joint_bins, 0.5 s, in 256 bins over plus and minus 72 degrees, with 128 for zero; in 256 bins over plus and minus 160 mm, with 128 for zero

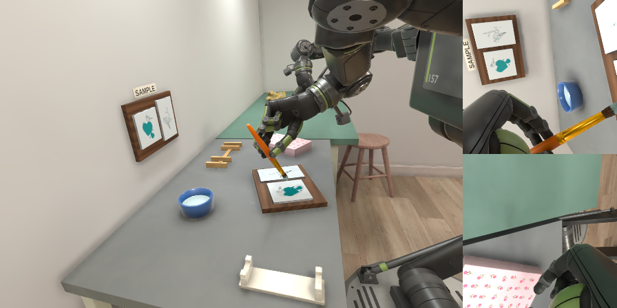R joints 69 91 -71 114 -64 80 -11, 362 -343 120, 50 64 -58, -71 -8 -70, 8, tips 15 30 125, 16 63 125, 7 44 75, -10 40 66, -22 39 59. L joints 106 11 -115 123 42 -104 64, 451 77 143, 43 70 -58, -85 52 0, 8, tips 15 -35 125, 24 -57 125, 7 -58 125, -10 -43 56, -22 -42 51. Torso joints 282. Base. Camera 433 568 341, 18 -91 -38, -98 -15 -11

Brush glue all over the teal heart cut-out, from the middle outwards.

128 128 128 128 128 128 128 23 128 128 128 128 128 128 128 128 128 128 128 128 128 128 128 124 126 126 128 125 126 131 0 128 128 128 128 128 128 128 128 128 128 128 128 128 128 128 128 128 128 128
